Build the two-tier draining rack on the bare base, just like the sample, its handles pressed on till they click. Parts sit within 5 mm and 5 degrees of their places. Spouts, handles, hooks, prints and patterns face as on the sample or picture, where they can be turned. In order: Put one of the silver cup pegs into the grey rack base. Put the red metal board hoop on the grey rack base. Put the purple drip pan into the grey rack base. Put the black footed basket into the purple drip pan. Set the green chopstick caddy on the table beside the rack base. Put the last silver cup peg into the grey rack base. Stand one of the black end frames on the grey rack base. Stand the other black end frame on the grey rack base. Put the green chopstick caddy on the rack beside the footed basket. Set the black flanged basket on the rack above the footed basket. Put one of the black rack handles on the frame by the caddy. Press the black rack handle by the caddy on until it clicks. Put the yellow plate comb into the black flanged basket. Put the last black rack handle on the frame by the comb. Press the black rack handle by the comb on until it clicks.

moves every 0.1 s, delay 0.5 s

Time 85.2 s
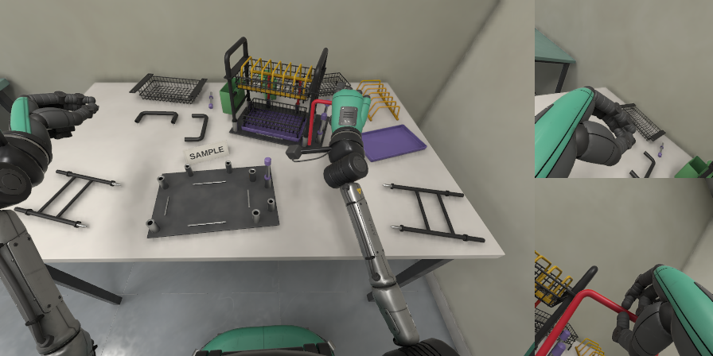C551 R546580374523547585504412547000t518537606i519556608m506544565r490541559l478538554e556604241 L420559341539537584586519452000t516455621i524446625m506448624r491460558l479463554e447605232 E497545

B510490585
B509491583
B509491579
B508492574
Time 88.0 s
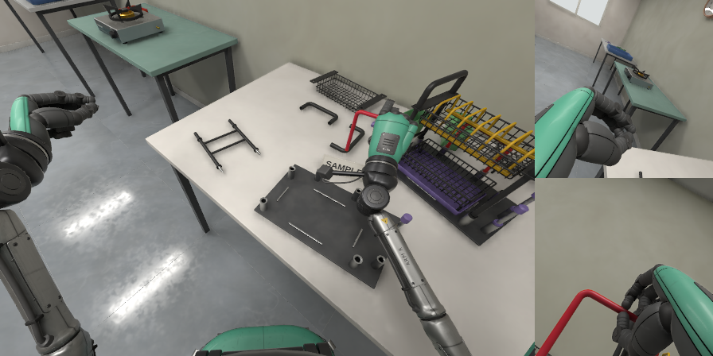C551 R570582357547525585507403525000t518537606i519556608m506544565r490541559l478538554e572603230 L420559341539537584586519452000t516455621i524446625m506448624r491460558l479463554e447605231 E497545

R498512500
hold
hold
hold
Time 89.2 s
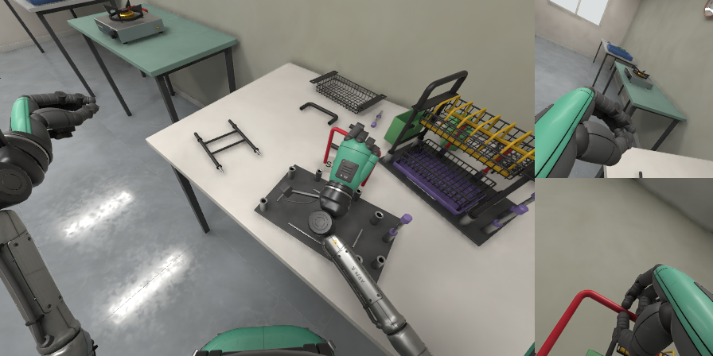C551 R554587350552523583511403520000t518537606i519556608m506544565r490541559l478538554e568604230 L420559341539537584586519452000t516455621i524446625m506448624r491460558l479463554e447605231 E497545

hold
hold
R501504499499499501500
R501508500498498501500
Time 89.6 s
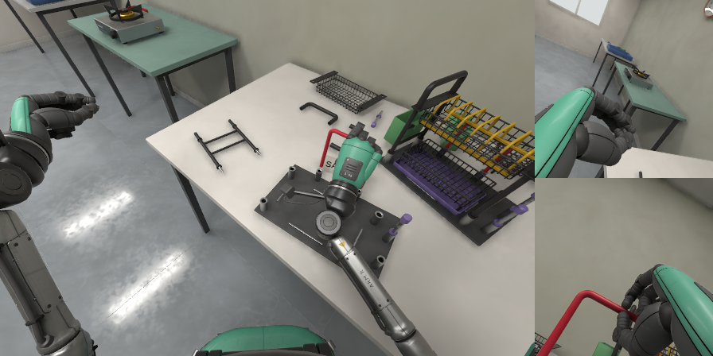C551 R554589350547529584514404525000t518537606i519556608m506544565r490541559l478538554e569603228 L420559341539537584586519452000t516455621i524446625m506448624r491460558l479463554e447605231 E497545

R501510500
R500508500
R500505500
hold
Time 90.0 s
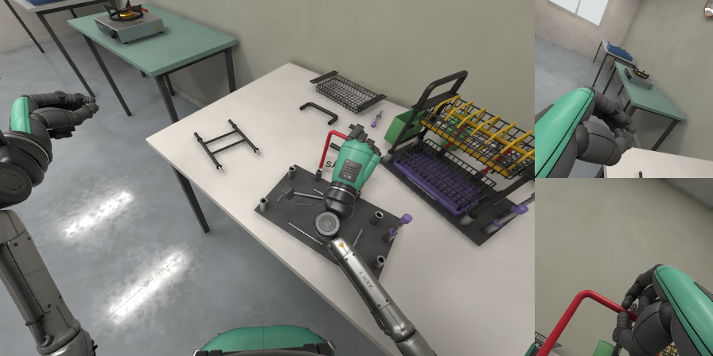C551 R554590350546529584514404525000t518537606i519556608m506544565r490541559l478538554e569603228 L420559341539537584586519452000t516455621i524446625m506448624r491460558l479463554e447605231 E497545

hold
hold
R500499500
R500497500
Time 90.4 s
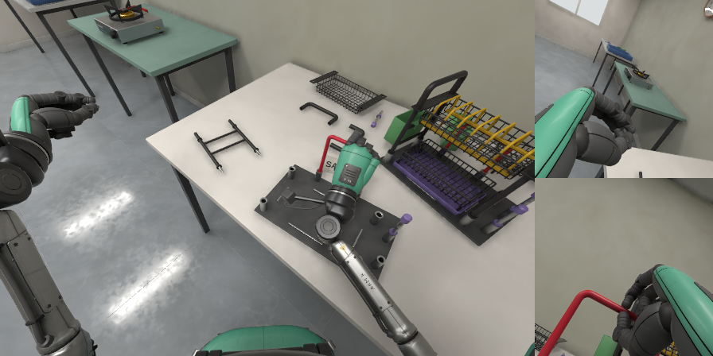C551 R554593350545530584514405526000t518538606i518557608m506544565r490541559l478538554e570603228 L420559341539537584586519452000t516455621i524446625m506448624r491460558l479463554e447605231 E497545

R500495500
R500493499
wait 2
R500499500
hold
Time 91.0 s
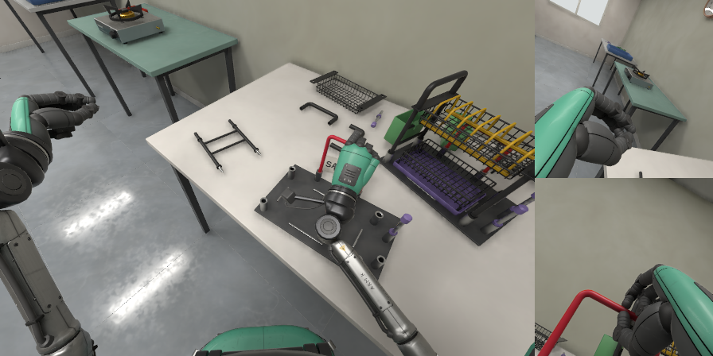C551 R554593350545530584514405527000t518538606i518557608m506544565r490541559l478538554e570603227 L420559341539537584586519452000t516455621i524446625m506448624r491460558l479463554e447605231 E497545

hold
hold
R500502500500499501500
R501504500501499502500
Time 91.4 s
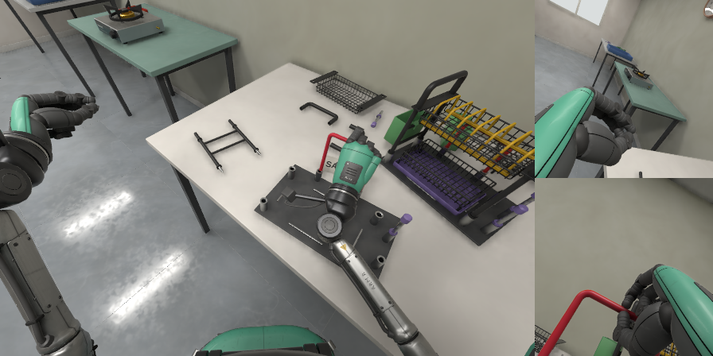C551 R554591350545530584514405527000t518538606i518557608m506544565r490541559l478538554e570603227 L420559341539537584586519452000t516455621i524446625m506448624r491460558l479463554e447605231 E497545

R501506500
R500506500
R499504500
R500503500
hold
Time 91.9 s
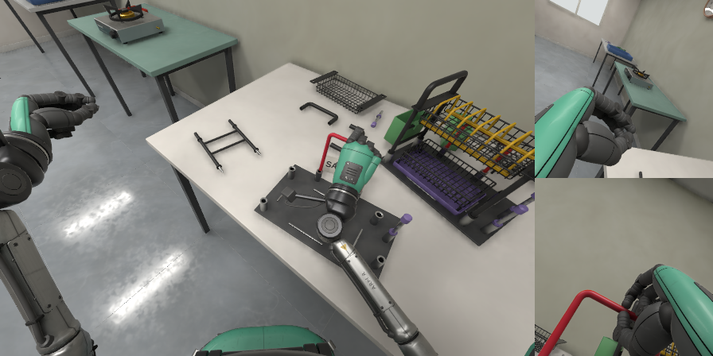C551 R554592350544530584515405526000t518538606i518557608m506544565r490541559l478538554e570603227 L420559341539537584586519452000t516455621i524446625m506448624r491460558l479463554e447605231 E497545

hold
R500500500
R500498500
R500495500
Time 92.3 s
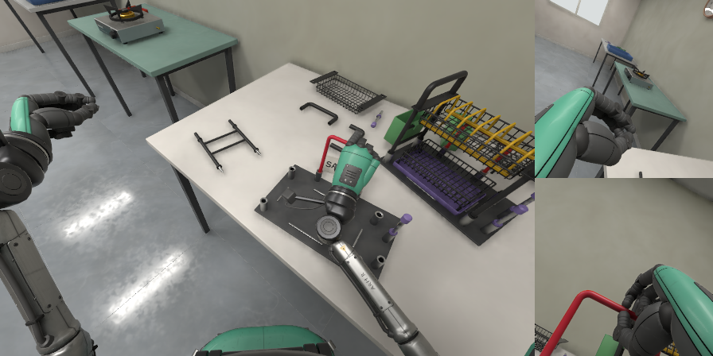C551 R554593350544530585516405525000t518538606i518557608m506544565r490541559l478538554e571603228 L420559341539537584586519452000t516455621i524446625m506448624r491460558l479463554e447605231 E497545

R500494500
R500495499
hold
hold
hold
